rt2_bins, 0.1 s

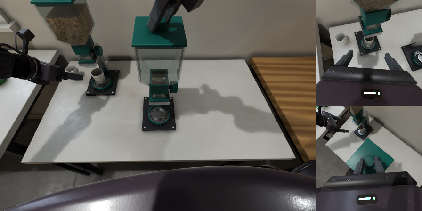R 430 -56 435, 41 31 -86, 61 -79 0, 30. L 554 274 207, 57 -31 -77, -47 -88 0, 97. Base. Camera 122 -9 588, 54 -8 -84, -14 -99 0

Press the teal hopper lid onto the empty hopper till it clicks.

0 128 128 126 128 128 128 255 128 128 128 128 128 128 30 128 128 128
